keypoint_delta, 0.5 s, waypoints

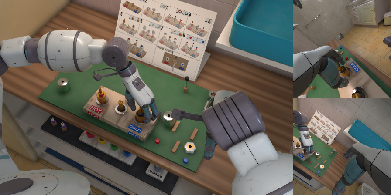R 169 678 403, 0 100 0, 39 0 92, 119, tips 21 -14 152, 30 130 154, 6 130 155. L -32 958 645, 1 100 0, -76 1 65, 53, tips 22 -21 153, 34 -95 155, 9 -94 155. Base. Camera 1043, -1 80 60, 100 1 0

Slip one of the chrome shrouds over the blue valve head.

R500500500t500500500 L506433500491499478508499522t500500500i500500500m500500500 B500500500
